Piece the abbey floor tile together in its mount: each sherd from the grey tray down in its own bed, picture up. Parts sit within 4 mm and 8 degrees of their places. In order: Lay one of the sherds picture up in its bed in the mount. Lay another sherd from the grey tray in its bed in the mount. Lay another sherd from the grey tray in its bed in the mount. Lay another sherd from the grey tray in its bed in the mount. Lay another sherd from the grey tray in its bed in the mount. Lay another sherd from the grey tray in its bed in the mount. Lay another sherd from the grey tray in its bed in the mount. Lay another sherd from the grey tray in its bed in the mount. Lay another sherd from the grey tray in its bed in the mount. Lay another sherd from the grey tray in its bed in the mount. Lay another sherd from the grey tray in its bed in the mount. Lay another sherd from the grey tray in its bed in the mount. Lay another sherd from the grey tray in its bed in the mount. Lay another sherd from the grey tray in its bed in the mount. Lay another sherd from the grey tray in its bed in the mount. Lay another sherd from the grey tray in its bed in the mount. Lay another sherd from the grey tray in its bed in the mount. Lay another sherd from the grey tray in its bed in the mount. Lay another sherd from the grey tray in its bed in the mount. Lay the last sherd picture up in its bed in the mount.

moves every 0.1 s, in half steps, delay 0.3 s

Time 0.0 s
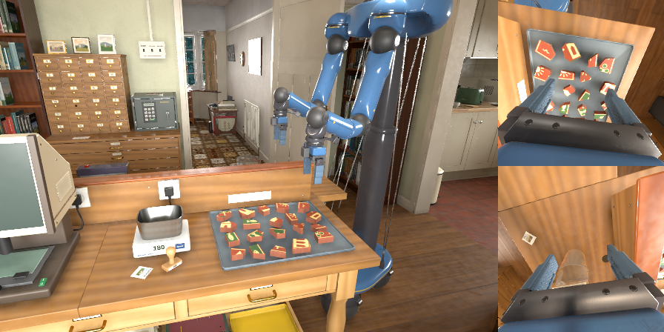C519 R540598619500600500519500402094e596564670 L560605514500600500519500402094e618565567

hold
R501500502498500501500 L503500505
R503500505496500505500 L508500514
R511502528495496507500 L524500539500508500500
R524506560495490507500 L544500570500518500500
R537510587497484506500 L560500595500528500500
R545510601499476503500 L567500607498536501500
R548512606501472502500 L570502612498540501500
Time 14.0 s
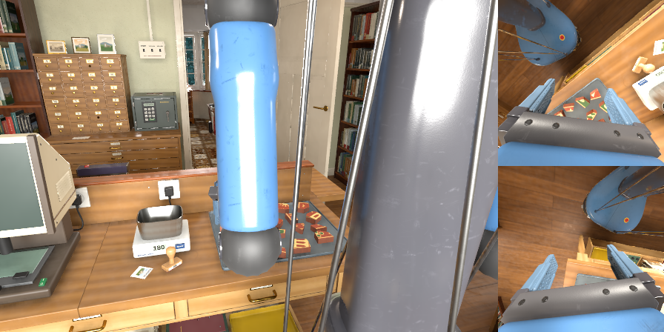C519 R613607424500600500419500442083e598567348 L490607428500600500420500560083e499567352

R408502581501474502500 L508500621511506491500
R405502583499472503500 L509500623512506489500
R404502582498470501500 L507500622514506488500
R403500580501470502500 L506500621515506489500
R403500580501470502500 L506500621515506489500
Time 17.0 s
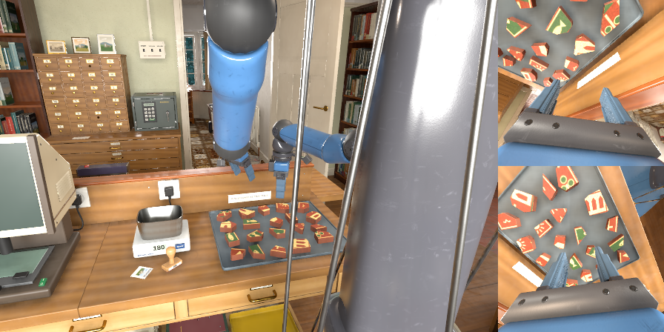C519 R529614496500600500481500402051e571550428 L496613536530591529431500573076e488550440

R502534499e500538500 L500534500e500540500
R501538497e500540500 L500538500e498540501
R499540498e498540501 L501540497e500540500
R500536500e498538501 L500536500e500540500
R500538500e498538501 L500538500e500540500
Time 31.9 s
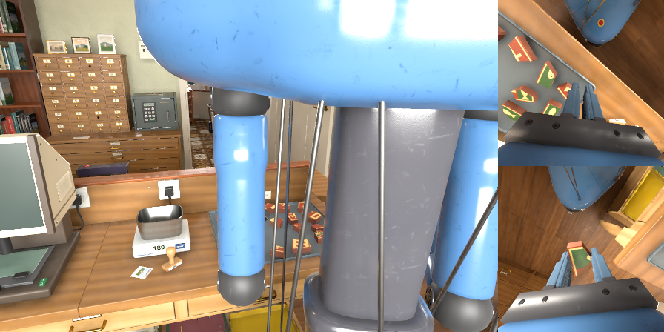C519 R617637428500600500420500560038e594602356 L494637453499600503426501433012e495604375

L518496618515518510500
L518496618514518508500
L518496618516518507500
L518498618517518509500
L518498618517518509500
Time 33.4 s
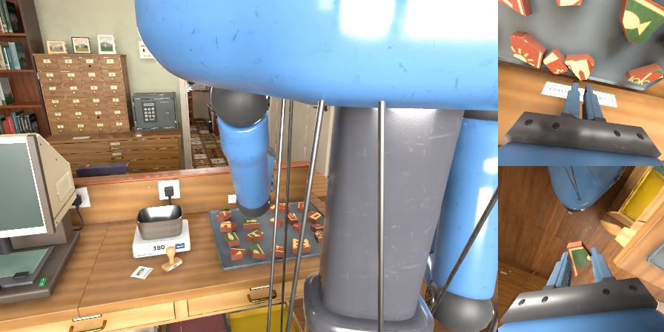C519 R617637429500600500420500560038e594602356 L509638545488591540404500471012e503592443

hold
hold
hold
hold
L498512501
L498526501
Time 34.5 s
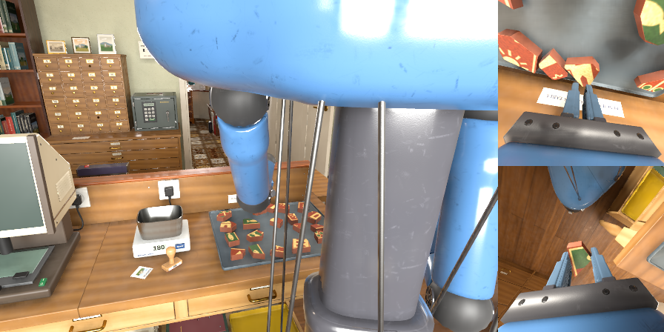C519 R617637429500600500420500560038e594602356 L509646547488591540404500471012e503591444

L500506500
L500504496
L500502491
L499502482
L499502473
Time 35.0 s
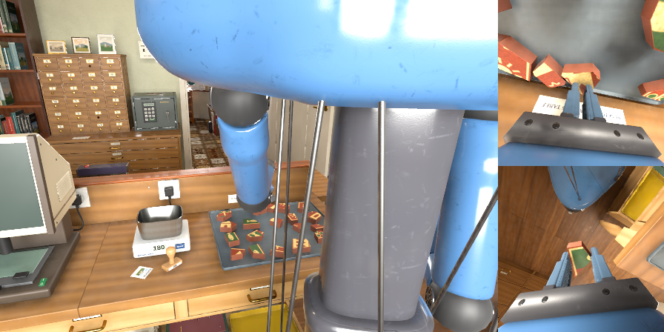C519 R617637429500600500420500560038e594602356 L509650547488591541404500471012e503590445

L499502469
L498502467
L499502469
L499502473
L498502480
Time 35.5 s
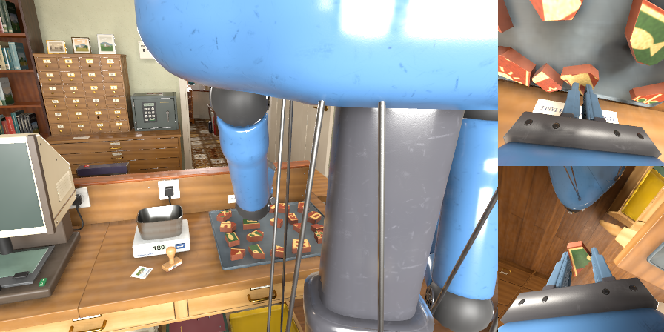C519 R617637429500600500420500560038e594602356 L509650541488591541404500471012e503594439

L499502487
hold
hold
hold
L499492498500502500540
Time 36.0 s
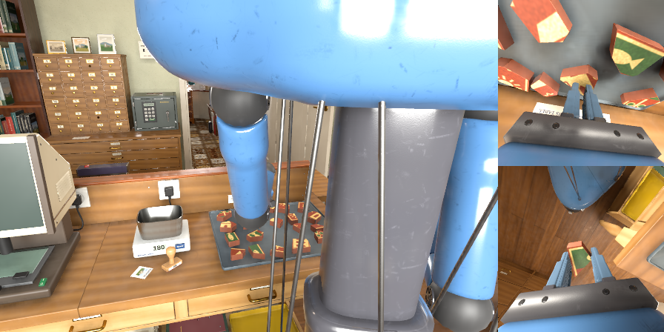C519 R617637429500600500420500560038e594602356 L508650536488590541404500471012e502597433

L501482497498500501540
L499466498495488498540
L499456498488476495540
L499466494478460489540
L501478493472448486540
L502482492471444482540
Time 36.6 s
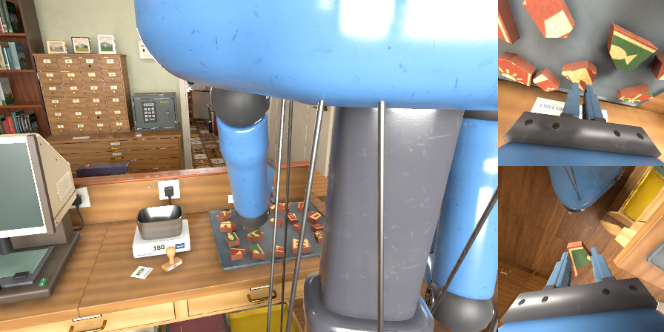C519 R617637429500600500420500560038e594602356 L508645535487592537406500466012e502597434

L504484491474446478540
L502492492478448478527
L502500492484456479500
L502514495489472485500
L501524497494486494500
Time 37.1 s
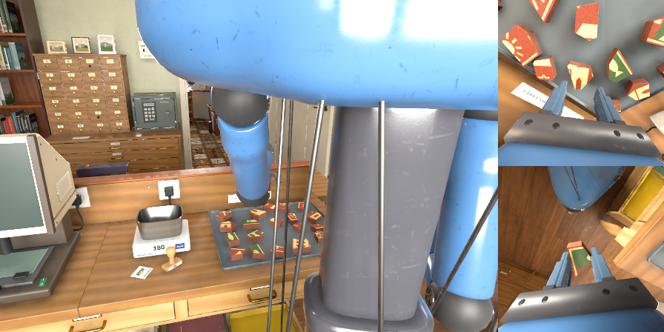C519 R617637429500600500420500560038e594602356 L509640533492599508433500426059e503588449

L500520500499496498500
L500512500
hold
hold
hold
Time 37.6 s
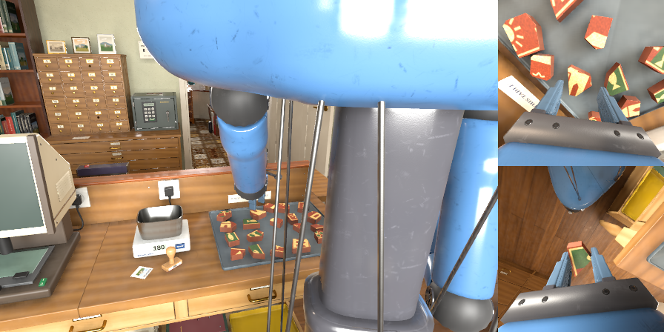C519 R617637429500600500420500560038e594602356 L509644533500600500448500415064e501585453

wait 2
L498508501500490500500
L499516503500480500500
L499522503500478500500
L499526503500482500500
L498528501500488500500
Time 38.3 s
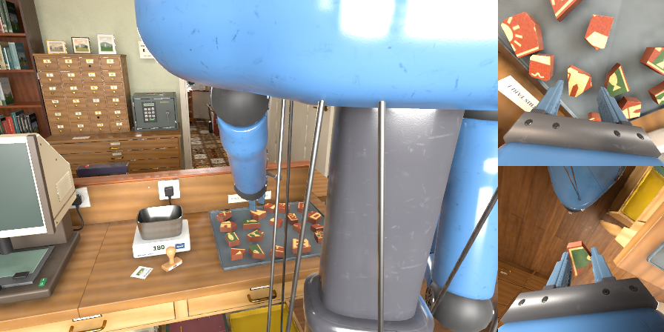C519 R617637429500600500420500560038e594602356 L509645532500600500450500413064e501585453

L500526500
L500520500
L500512500
hold
L500500500
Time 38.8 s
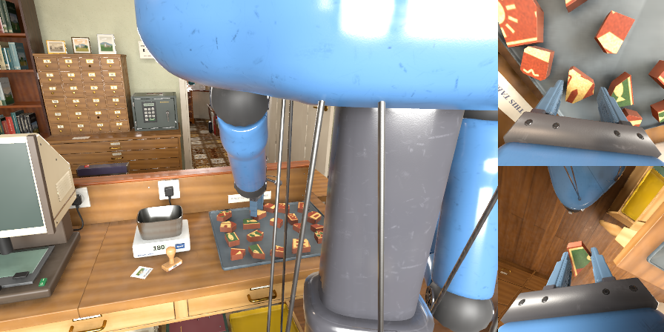C519 R617637429500600500420500560038e594602356 L509652533500600500463499407064e501584454

hold
L500500500
L500500500500498500460
L500500500500498500460
L500498500500500500460
hold
L500500500500500500460
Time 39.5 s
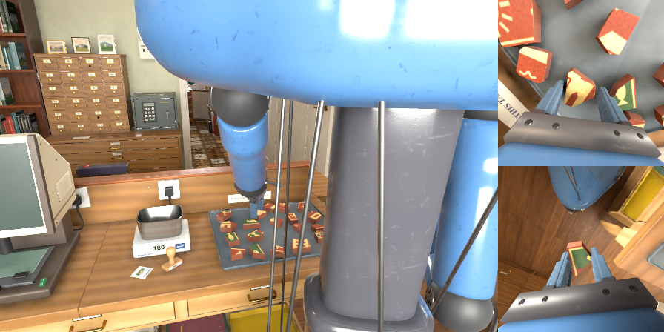C519 R617637429500600500420500560038e594602356 L509654533500600500463500407064e501583454

L500500500500500500490
L500498500500500500490
L500490500500500500490
L499476498
L499450494500502500500
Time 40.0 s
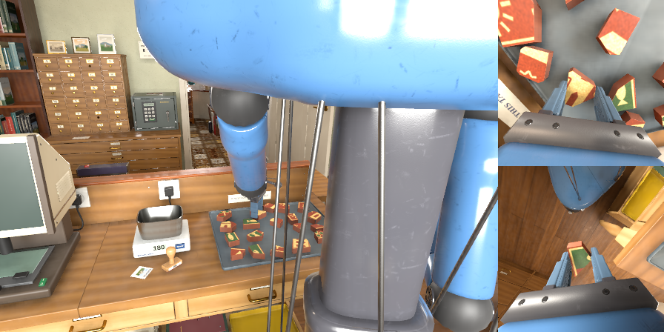C519 R617637429500600500420500560038e594602356 L509654533500600500464500407051e501583455

L497430483500506500500
L491438448500520500500
L484458410500538500500
L480480387500556500500
L480492378498568501500
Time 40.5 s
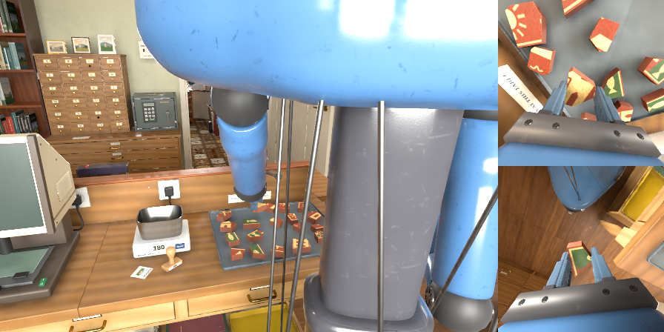C519 R617637429500600500420500560038e594602356 L508641528500600500457500410051e500588448

L481498376500572500500
L479500377503572501500
L479500377504572503500
L479498377504572503500
L479498377502572503500
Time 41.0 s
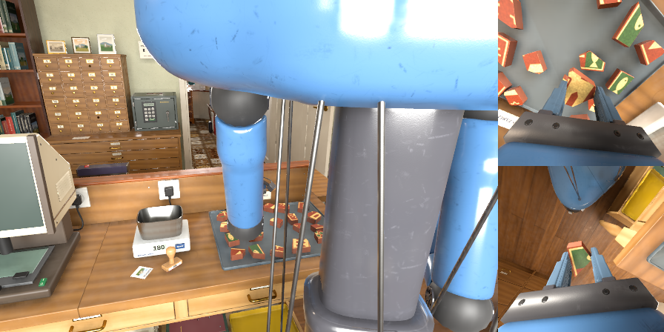C519 R617637429500600500420500560038e594602356 L502638496500600503413502451051e497603418

L481500376500572504500
L481500376497570504500
L478500379497564504500
L483500395497546502500
L487500416494526501500
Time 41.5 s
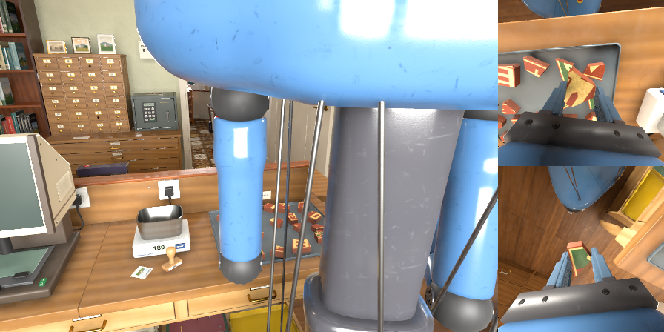C519 R617637429500600500420500560038e594602356 L497637466500600505400499509051e495606391

L491500448494512501500
L495500475494504501500
L498500492496500500500
hold
hold
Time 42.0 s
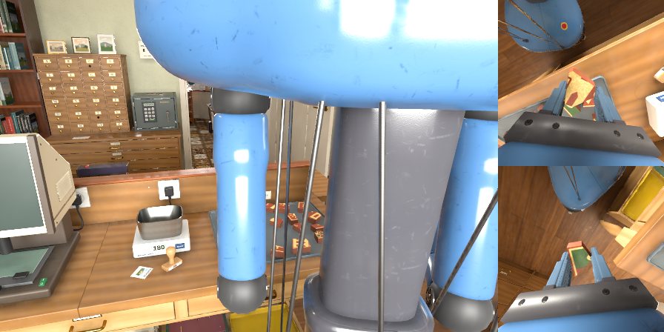C519 R617637428500600500420500560038e594602356 L493637443500600501408499539051e496601366

hold
hold
B500498502
B500493505
B499488510
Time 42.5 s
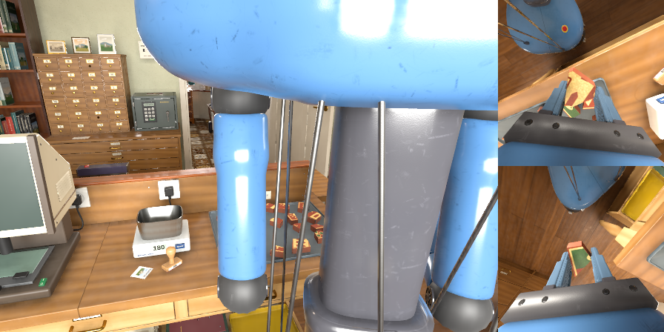C519 R617637429500600500420500560038e594602356 L493637443500600500408500539051e496601366

B498483513
B497478517
B497473520
B497469524
B497465527
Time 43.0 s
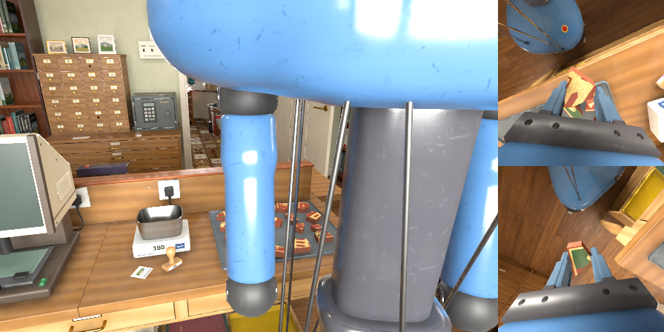C519 R620637430500600500418500557038e599602356 L496637440500600500407500536051e501601364

L503498501 B497462530
B496459533
B496455536
B496452538
B496450539
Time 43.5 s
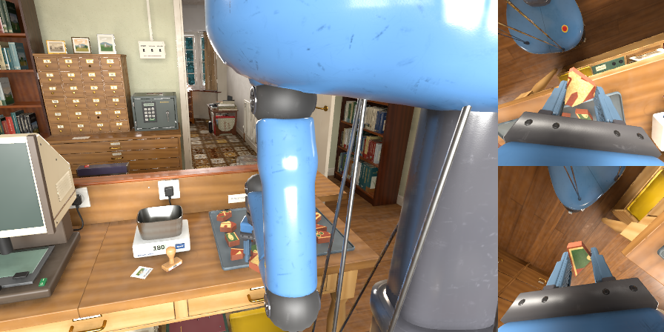C519 R632637433500600500413500549038e617602358 L508637431500600500403500526051e519601356

B496448541
B496446543
B496445544
B495444544
B495443544
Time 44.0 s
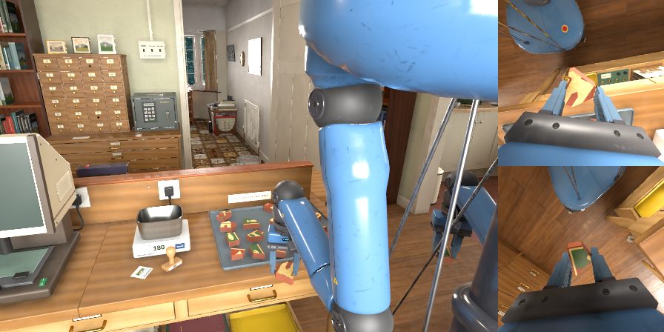C519 R649637441500600500406500535038e644602364 L526637420500600500401500511051e547601348

B496443544
B496444544
B496446543
B496447542
B496448541
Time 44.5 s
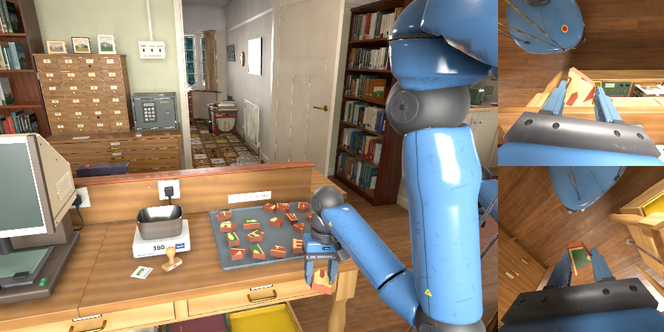C519 R666637452500600500402500519038e675602376 L549637411500600500400500494051e582601344

B496451539
B496453537
B496456535
B496459532
B496464529
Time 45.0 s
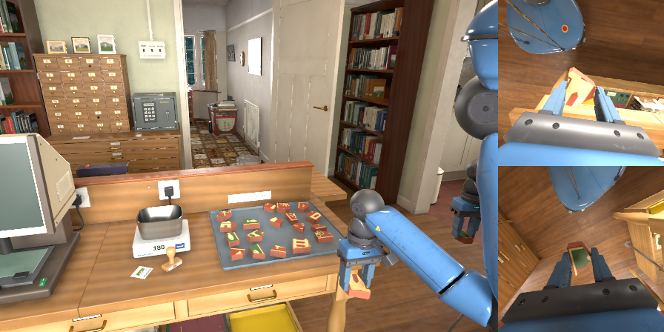C519 R680637466500600500400500503038e701602392 L570637406500600500402500478051e614601345

B497467526
B497471523
B497475519
B498480516
B499485512
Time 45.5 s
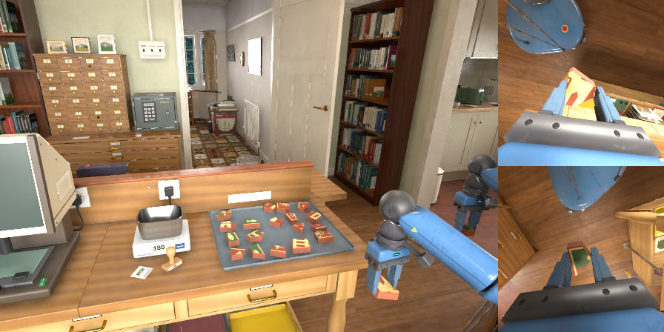C519 R688637477500600500400500492038e718602406 L586637405500600500405500467051e638601349

B499490508
B499495504
B500498502
B502495503
B505489507
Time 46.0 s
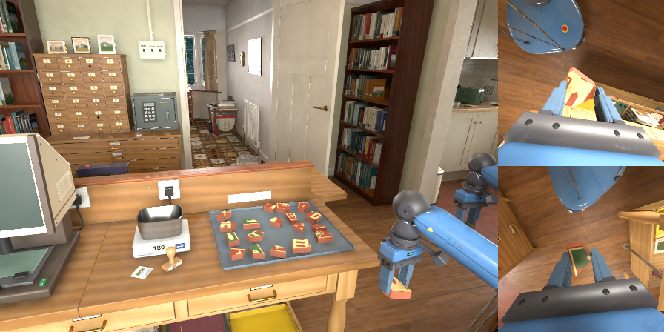C519 R692637482500600500401500487038e726602413 L593637405500600500407500463051e649601352

B508482511
B511477514
B514471517
B516466520
B518462524
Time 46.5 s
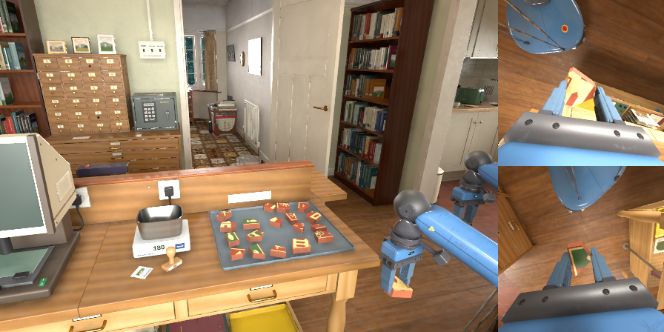C519 R692637488500600500401500484038e729602422 L596637409500600500408500460051e654601358

B520458527
B523454529
B525450531
B526446533
B528443536
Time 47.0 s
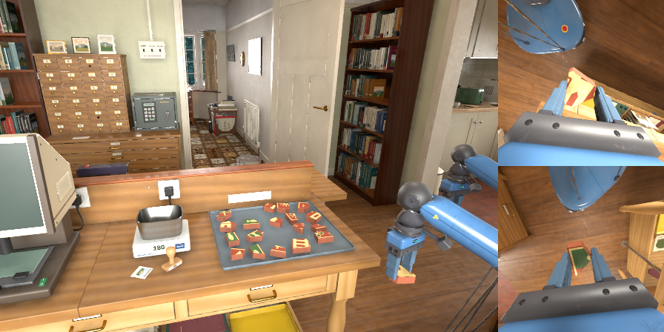C519 R693637508500600500403500476038e734602441 L604637420500600500412500453051e664601373

B529441537
B531439539
B531437540
B532436540
B532436540
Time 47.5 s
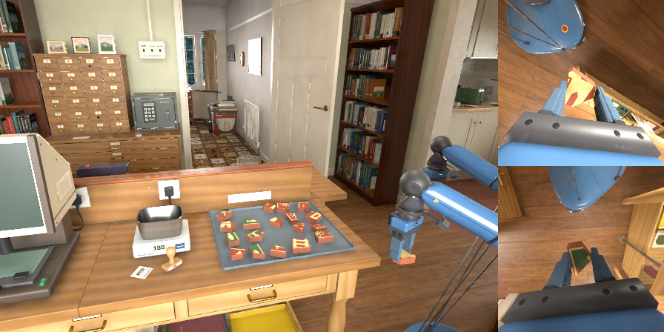C519 R691637540500600500407500463038e741602478 L615637441500600500419500441051e680601401

B532436540
B532436541
B531437540
B531438539
B530441537
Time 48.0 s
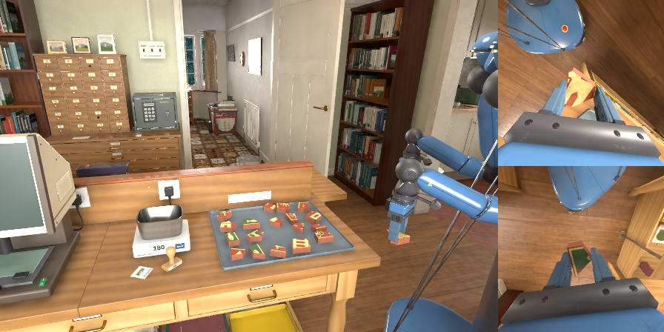C519 R684637575500600500414500449038e742602522 L623637467500600500429500429051e694601436

B529443536
B526446534
B524449532
B523453529
B521457527
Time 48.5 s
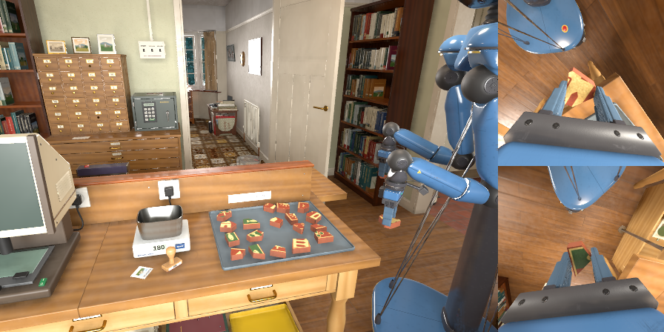C519 R671637607500600500422500437038e737602564 L627637491500600500440500420051e702601472

B518462524
B516466521
B514471518
B511477515
B508483511
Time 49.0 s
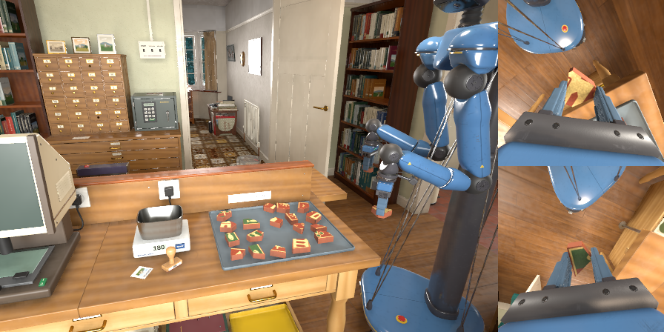C519 R660637629500600500429500429038e729602594 L628637509500600500449500414051e705601499

B505488507
B503493504
B502495502
B505488504
B510474509
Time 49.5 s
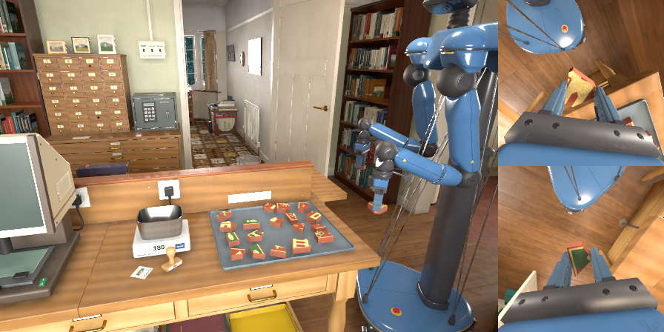C519 R654637638500600500433500426038e724602608 L628637516500600500453500412051e705601512

B515460514
B519450516
B521445517
B521445518
B519449518
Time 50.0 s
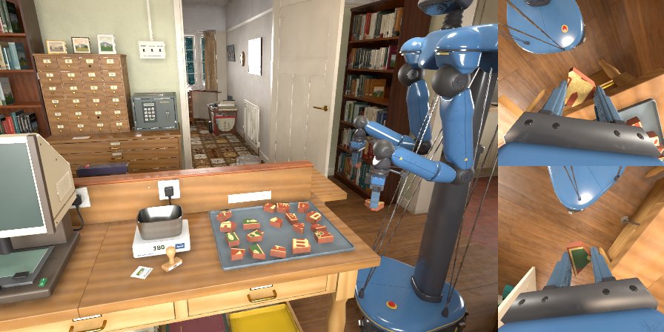C519 R650637648500600501435501424038e722602619 L628637526500600501456500410051e704601522

B517457516
B513467512
B508479508
B503491503
B501496501
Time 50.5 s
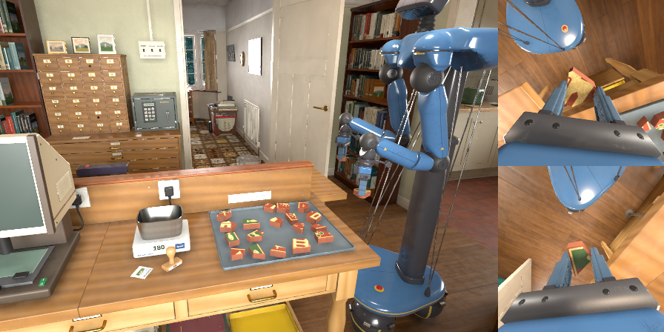C519 R639637676500600500440500420038e713602650 L625637552500600499462499408051e702601552

B501493502
B502486505
B504479507
B505472509
B506466511
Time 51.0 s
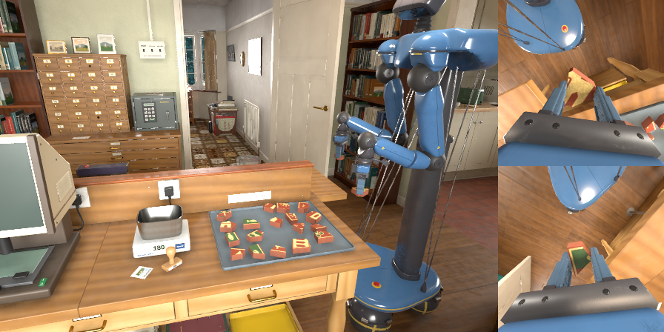C519 R637637679500600501441501419038e710602658 L625637555500600500463500407051e701601560

B507462513
B508459515
B508455516
B509450517
B510446519
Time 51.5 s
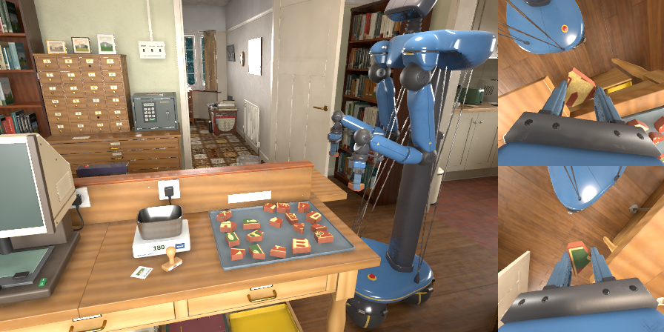C519 R632637697500600500445500416038e706602679 L626637573500600500467500405051e702601581

B511442520
B511440521
B512438522
B512436523
B512435523
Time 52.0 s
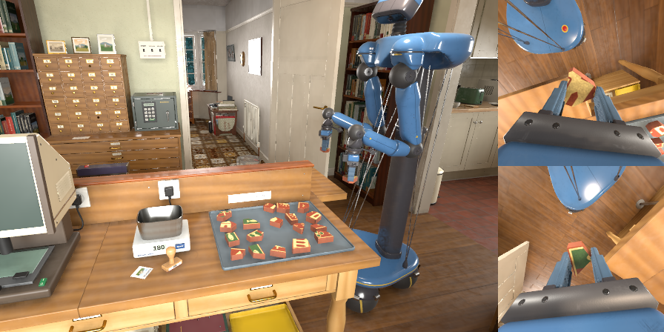C519 R623637723500600500451500413038e698602710 L626637598500600500474500403051e701601612

B512434523
B513434523
B512434522
B512435522
B512437522
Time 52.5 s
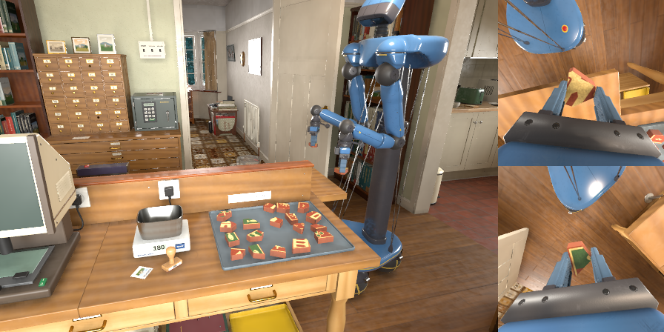C519 R611637749500600500459500409038e689602739 L624637625500600500482500402051e698601641

B512439522
B511442520
B510444519
B509448518
B509452517
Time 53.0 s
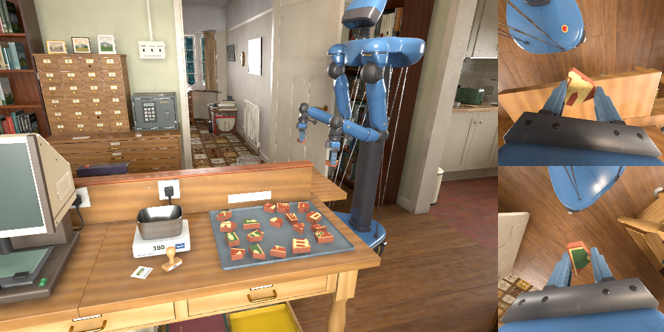C519 R596637777500600500466500406038e674602773 L619637654500600500490500400051e692601676

B508456515
B507461514
B506466512
B505472510
B504477508
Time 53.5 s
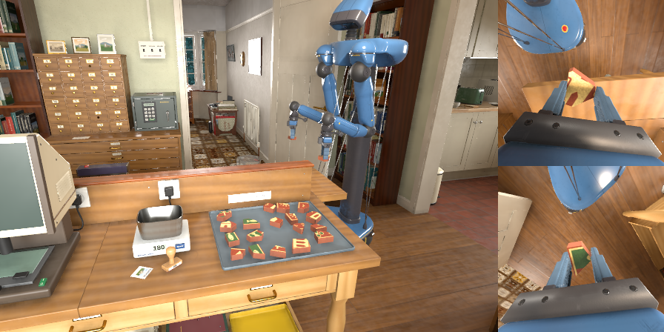C519 R583637797500600500472500404038e660602800 L614637677500600500497500400051e685601704

B503483506
B502489504
B501495502
B502496502
B505492505
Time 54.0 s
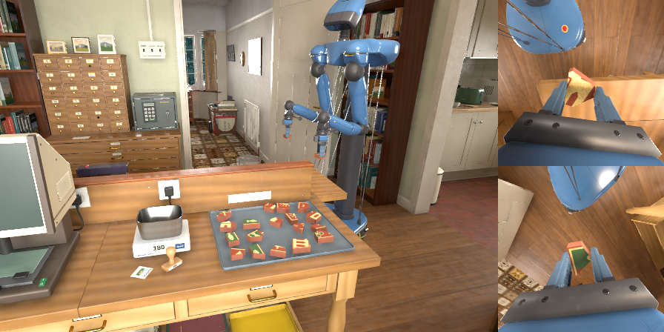C519 R576637807500600500476500403038e652602813 L610637687500600499500499400051e680601719

B511485510
B516478516
B522471520
B526465524
B530460528
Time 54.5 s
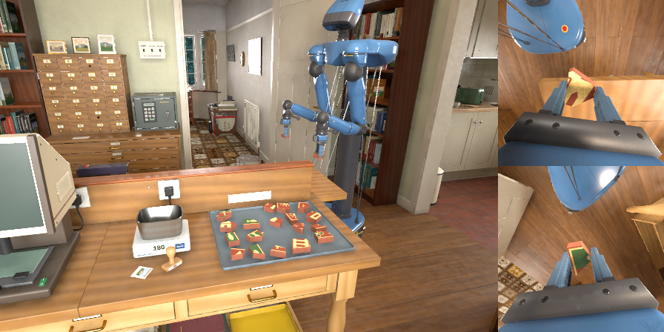C519 R571637808500600500478500402038e648602816 L609637689499600500503500400051e678601723

B534456532
B537453535
B539450537
B541448538
B542446539
